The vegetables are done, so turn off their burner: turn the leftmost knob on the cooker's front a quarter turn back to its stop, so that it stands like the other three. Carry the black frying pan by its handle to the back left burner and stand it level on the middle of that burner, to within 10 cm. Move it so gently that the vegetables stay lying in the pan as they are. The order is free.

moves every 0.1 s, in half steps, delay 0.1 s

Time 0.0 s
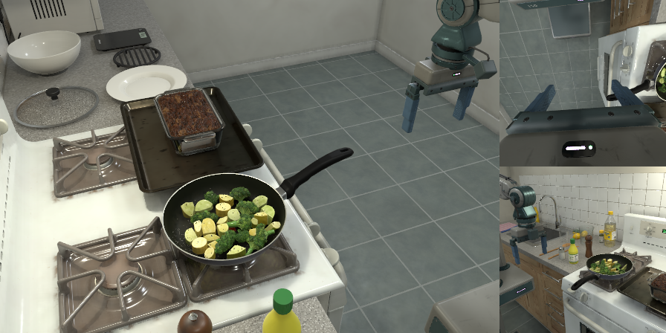C537 R590621436500600499406500465110e643543370

hold
R498504498500500502500
R494512497497500506492
R487526492496500514500
R480540487493500521492
R471554479490500529500
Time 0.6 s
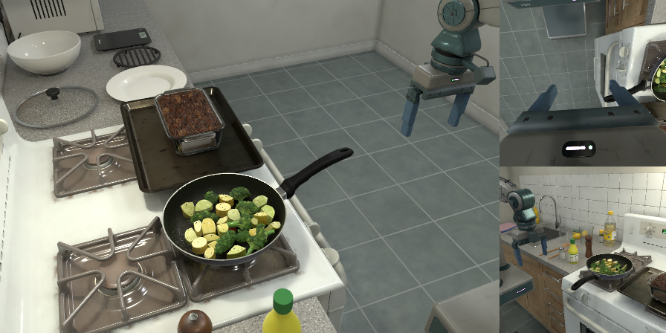C537 R588625435494600497406493465094e643543370

R467564479487500532492
R463570478486500536500
R463570476486500538492
R463570476486500538500
R463570478486500536492
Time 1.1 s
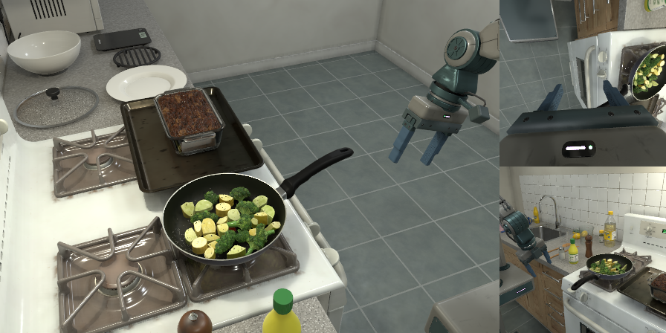C537 R580641429465593486413462468078e641543373

R463570480486500536500
R463568478486500538491
R465568478486500538500
R465568480486500536492
R465568480486500536500
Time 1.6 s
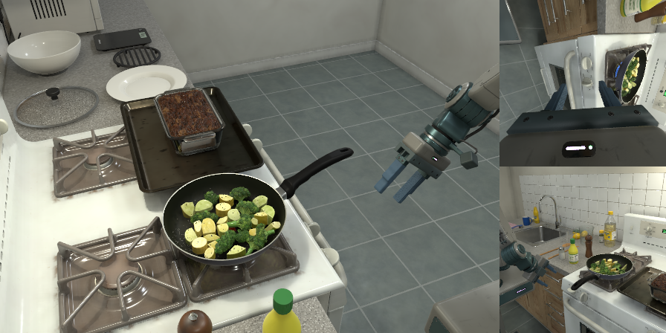C537 R570659424438574476430433475053e631545387

R465566480486500538492
R464566482486500538500
R464566484486500538497
R464564484486500538500
R468562485488500537500e450610616
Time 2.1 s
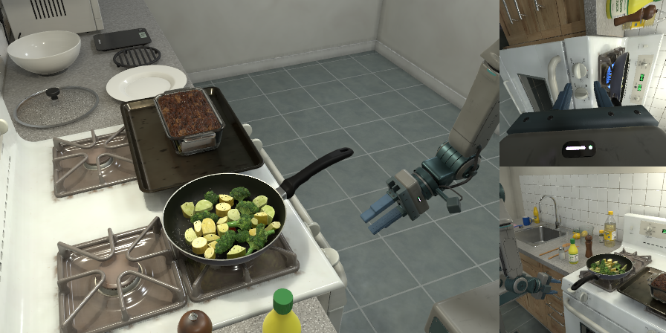C537 R560677420416544468459410485042e614565422

R472556486489500533500e457610599
R474550488490500527500e468602578
R481540491493500519500
R489528494496500512500
R493516495
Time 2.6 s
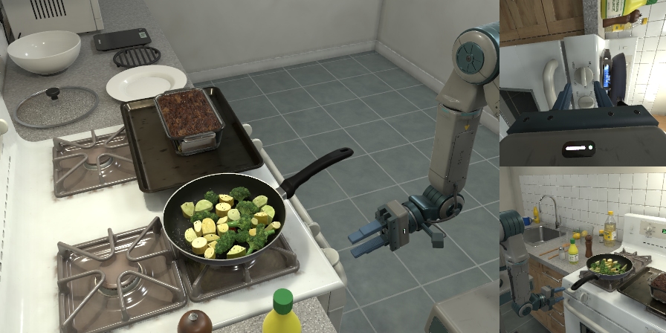C537 R554688417409523466478403492042e607587440

hold
hold
hold
hold
R492500499
R482498497500500500494
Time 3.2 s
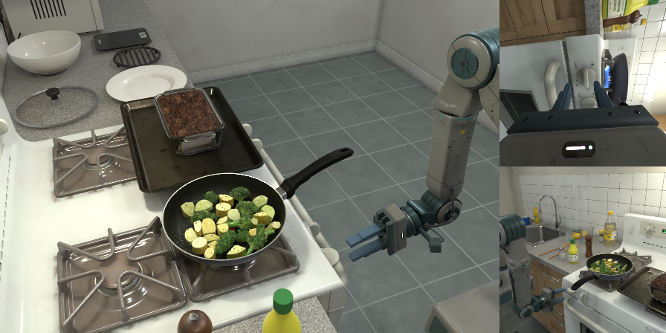C537 R554689417409523466479403492042e606588440

R471498493
R465500493500500500492
R463502490
R467504491
R477502492
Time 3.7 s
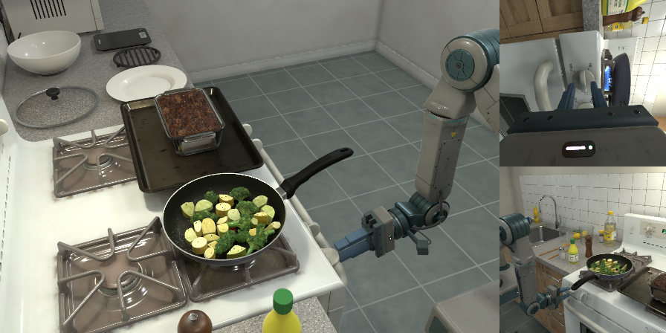C537 R545690415409523466479403492030e602589438

R486502496
hold
R498502500500500500497
R500500500
R500500500500500500473
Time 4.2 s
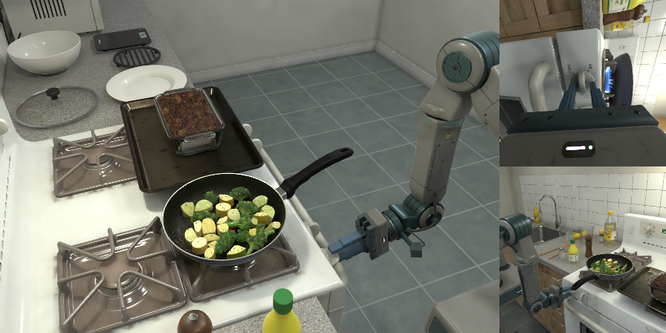C537 R543690415409523466479403492027e601589438

hold
hold
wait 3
R500498500477506490500
R500498500452514481500
R500498500426520470500
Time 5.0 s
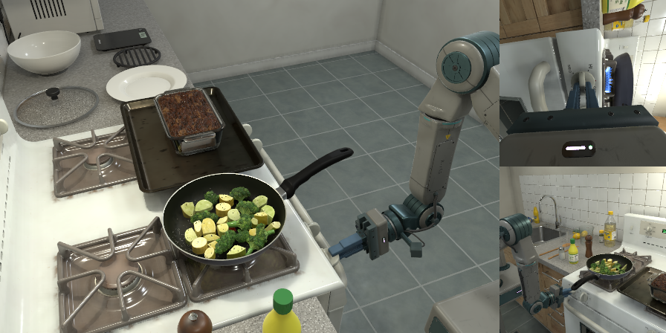C537 R543690415409522466477403497010e601589438

R500498500408524464500
R500496500399528460500e515496506
R500496500397528460500
R500496500401526461500
R500494502408524464500
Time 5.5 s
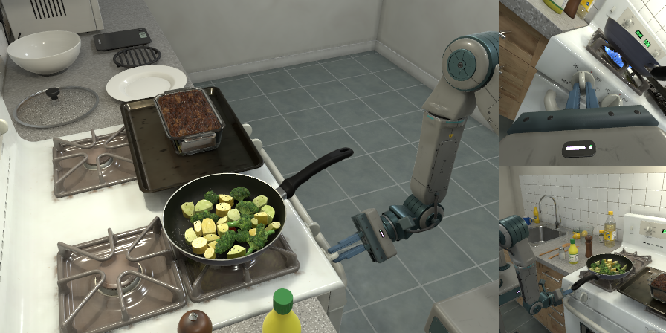C537 R543691414409522466460440569010e605590441

R500494502428518471500
R498494502448514480500
R498494502469508489500
R497494504483504495500
R497494504492500499500
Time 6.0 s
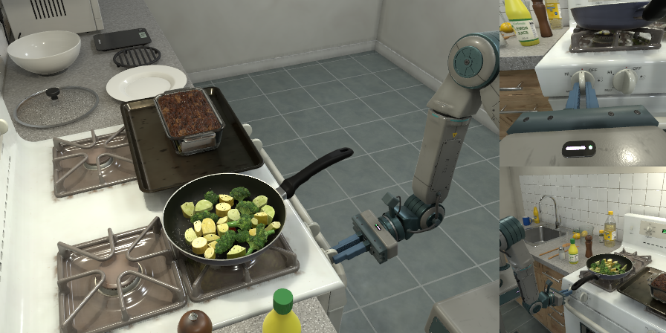C537 R543691414409523467465497594010e608590443

hold
hold
R500500500500500500500
hold
hold
hold
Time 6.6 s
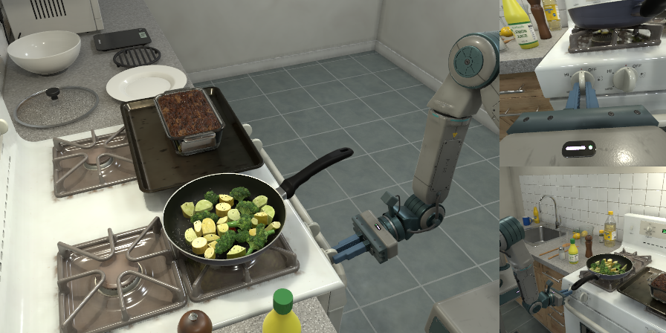C537 R543691414409523467466500594010e608590443

R500500500500500500500
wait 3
R500500500500500500520
hold
hold
R510496503498498500500
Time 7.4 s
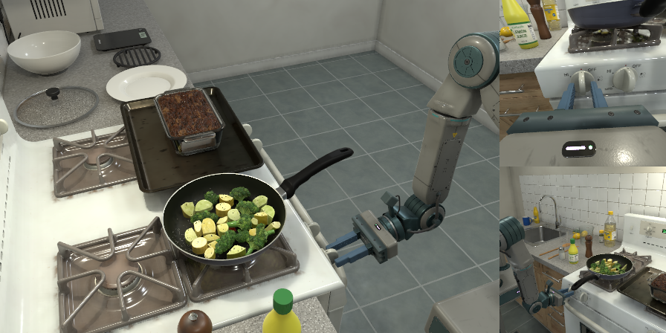C537 R543691414409523467466500594030e608590443

R521488511
R541472521501498496500
R559454523503498490506
R556430521509496481500
R533408511512494476508
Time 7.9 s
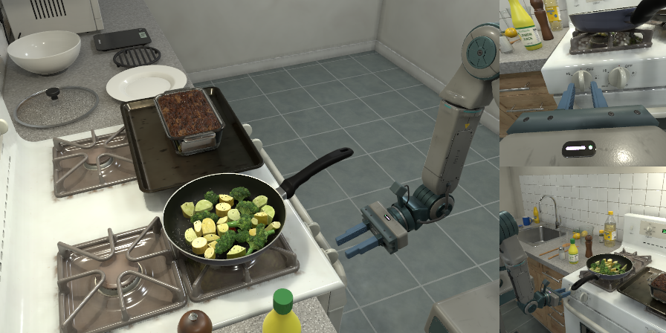C537 R551686417410526466465501594035e614583440

R510396503515492470500
R498392502517492470507
R486392510517492470500
R475396520515492470508
R460410538515492470500
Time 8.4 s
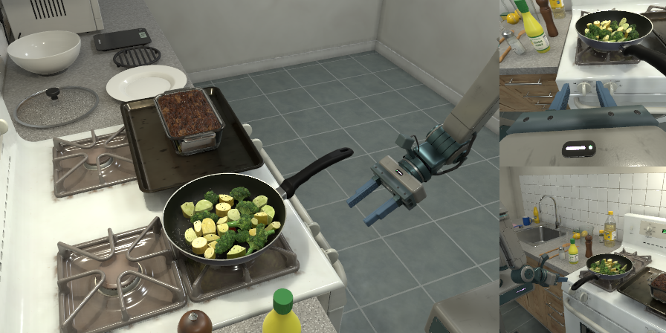C537 R554661419421551465459499591050e624553407

R445428554515492470500
R435452569515492470500
R428476576515494470500
R433496571512494474500
R442506560511496479503
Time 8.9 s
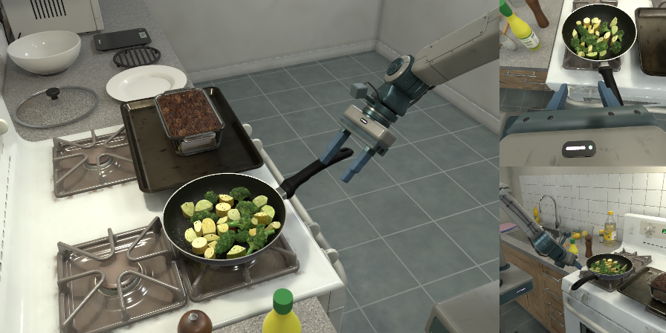C537 R539645435443576469451500587058e619551400

R461510545508498487500
R475508529
R488504514500500498500
hold
hold
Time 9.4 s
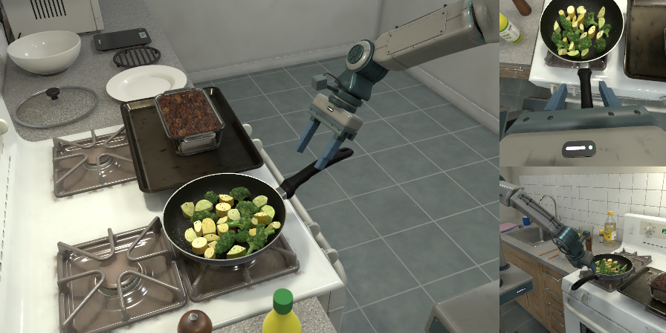C537 R531646443451582471449500586061e613555404

hold
R500500500
hold
hold
R496510497502500498500
R490526497503500496483
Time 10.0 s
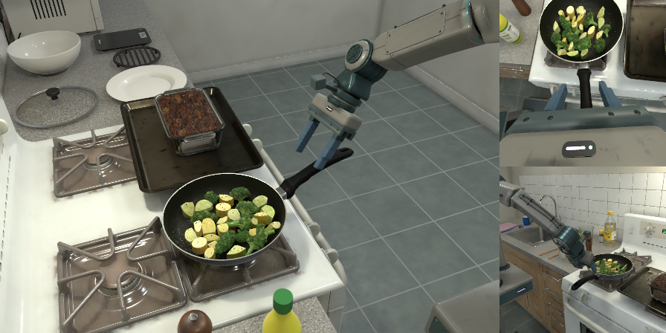C537 R531647443451582471449500586061e612555405

R485548494503500494500
R483562495503500494485
R486562496503500496500
R490554497
R494538497
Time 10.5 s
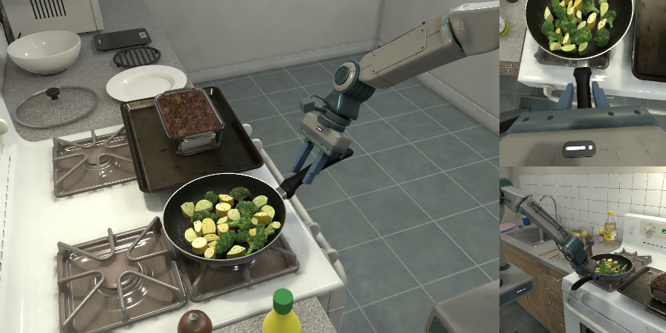C537 R527660442454584473449500586035e606560409

R498524500
R500510500
hold
hold
R500500500500500500497
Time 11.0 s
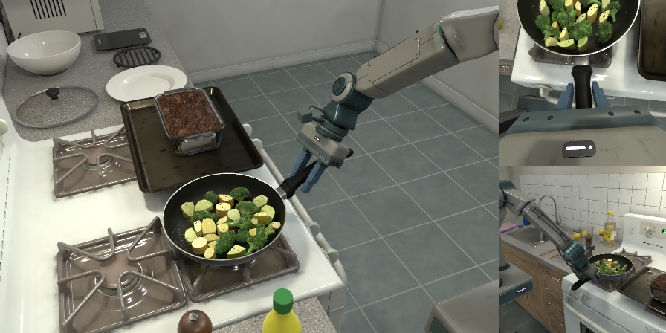C537 R527664442454584473449500586035e605561410

R500500502500500500496
hold
R500498502500500500497
hold
R500500500500500500497
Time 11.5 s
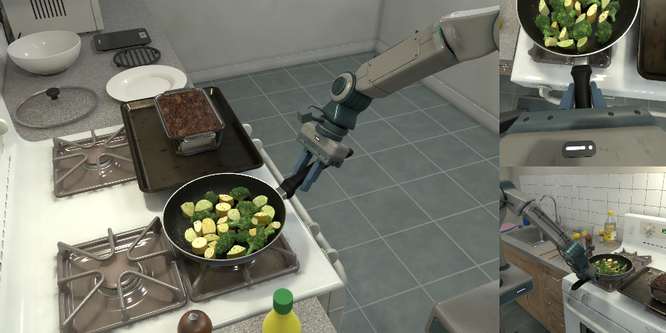C537 R527664442454584473449500586028e605561410

hold
hold
R500500500500500500496
R500500500500500500509
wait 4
R500500500500500500490
hold
R500500500500500502500
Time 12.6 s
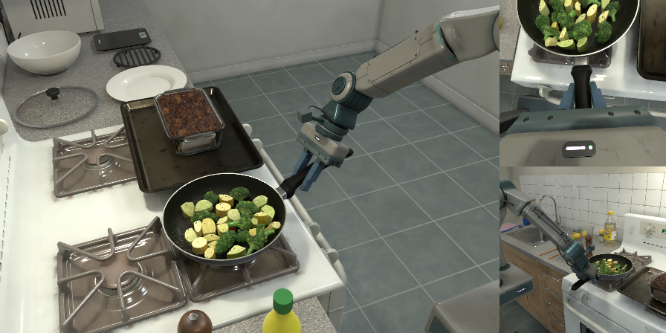C537 R527664442454584473449500586027e605561410

R498498500497500506500
R498498498495500509500
R498496498495500509500
R498494498495500509500
R498492500495500507500
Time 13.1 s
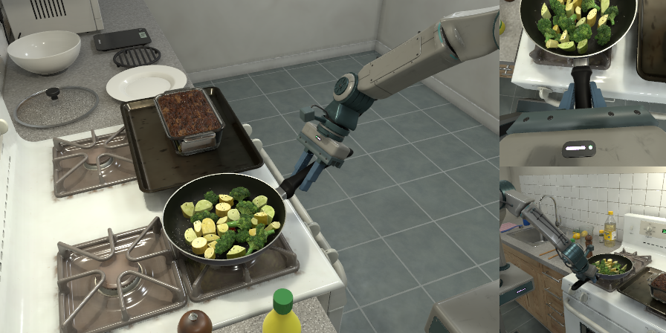C537 R527663442450582471449500586027e606561411

R498488498
R498484500
R500480498497500508500
R500476500497500508500
R500474498497500506500
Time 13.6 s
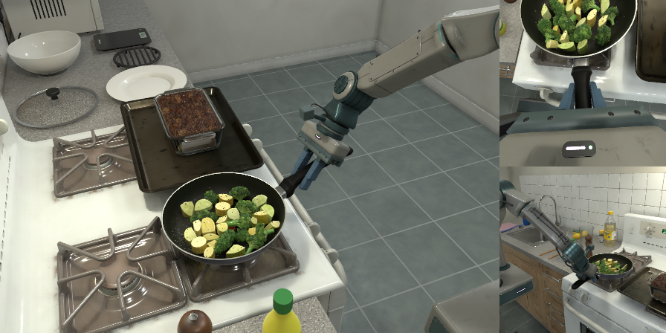C537 R526662442451582471449500586027e607561411

R500470500495500507500
R500474500
R502480502494500511500
R502488500
hold
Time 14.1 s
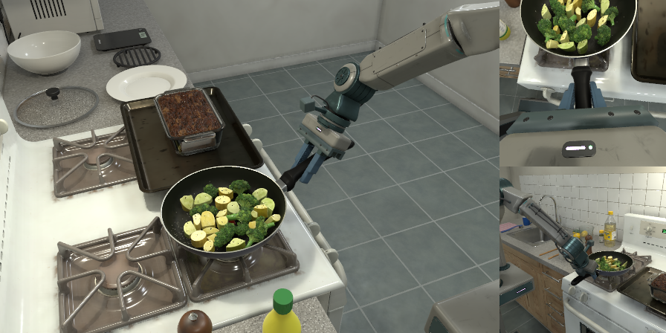C537 R527658442451582471449500586027e608559409

hold
R500492498495500509500
hold
hold
R498490500
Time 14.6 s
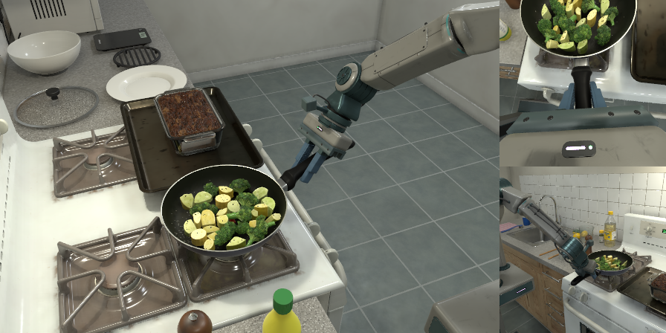C537 R527658442450582471449500586027e608559409

R494490497495500505500
R491490495
R487492492
R481492489
R474494486
